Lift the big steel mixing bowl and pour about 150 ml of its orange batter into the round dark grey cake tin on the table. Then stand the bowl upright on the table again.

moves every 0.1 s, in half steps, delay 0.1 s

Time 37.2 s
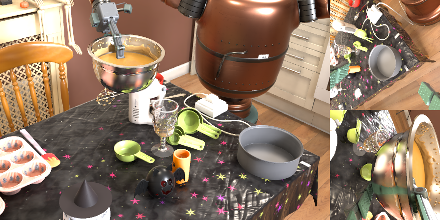C531 R472637563534567434533426442054e446596697 L656628540437577510575564486138e719588619

R638478488493474498500e494496454
R639480490493472498500e494498452
R641480489493472496500
R641480489494472495500
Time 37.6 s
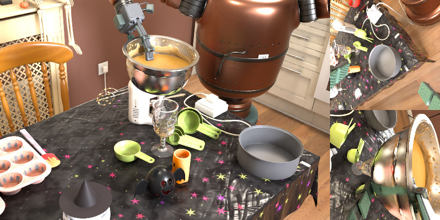C531 R495636560542570442543428445054e445595687 L656628540437577510575564486138e719588619

R639482490494474495500
R639482490494474495500
R639482490494474495500
R636482488496472495500
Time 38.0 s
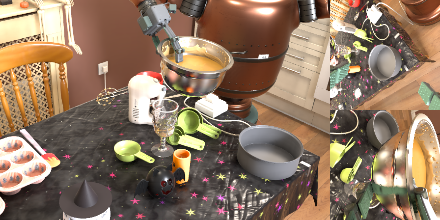C531 R518635558549572450552430451054e445593673 L656628540437577510575564486138e719588619

R636484488496472495500
R636494488499474496500
R631508490500476500500e532490398
R613540495507478508500e538492397
